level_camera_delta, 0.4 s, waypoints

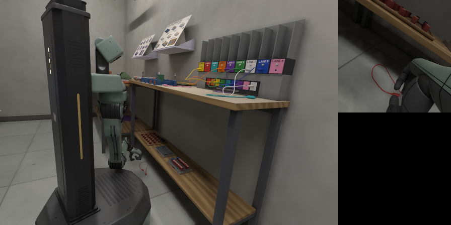R -267 828 1433, -5 100 8, 86 0 51, 6, tips 22 38 128, 24 74 130, 8 52 89, -14 49 80. Base. Camera 934, 2 23 97, 100 -7 0

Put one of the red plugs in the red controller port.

R537572535499500499501t500500500i499500500m500500500r500500500 B500500500
